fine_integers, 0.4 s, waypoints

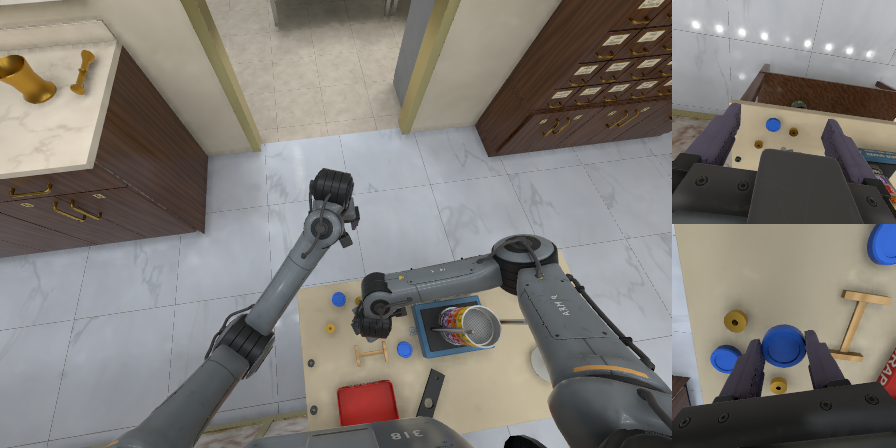R 210 -94 69, 0 0 -100, -93 -36 0, 46. L 462 -28 260, 0 0 -100, 0 -100 0, 94. Base. Camera 216 -6 912, 36 -4 -93, -11 -99 0
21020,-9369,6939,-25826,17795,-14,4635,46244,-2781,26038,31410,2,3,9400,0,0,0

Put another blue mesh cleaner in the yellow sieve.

21551,-10258,8925,-26184,17460,41,3680,46244,-2776,26060,31412,9,6,9400,3,3,-1
